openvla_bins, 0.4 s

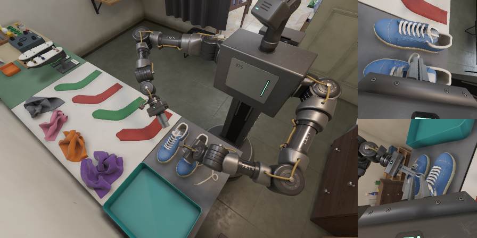R -69 33 867, 43 90 0, -75 36 55, 14. L 42 152 881, -31 1 95, 62 -75 21, 1. Base. Camera 920, -4 -56 -83

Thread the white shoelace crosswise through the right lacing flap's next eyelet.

128 128 128 128 128 128 32 133 133 130 135 125 113 0 128 128 128
